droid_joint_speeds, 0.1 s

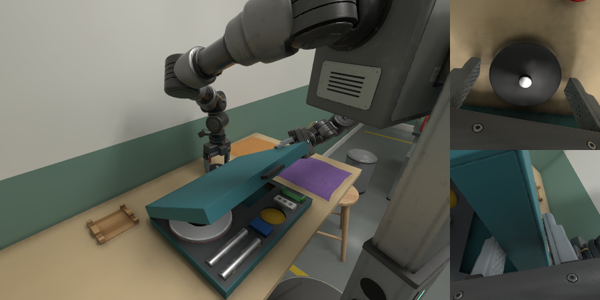R joints 38 31 -100 110 2 1 -26, 290 70 170, 0 98 -21, 50 18 85, 40. L joints 67 22 -106 73 -60 -14 153, 513 209 27, 0 0 -100, 21 -98 0, 96. Torso joints 898. Base. Camera -225 582 546, 77 -43 -47, -48 -88 2

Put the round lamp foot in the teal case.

[0.00, 0.00, 0.00, 0.00, 0.00, 0.00, 0.00, 0.64, -0.01, -0.01, 0.00, 0.00, 0.01, -0.01, 0.00, 0.12, 0.000, 0.000, 0.000, 0.00]
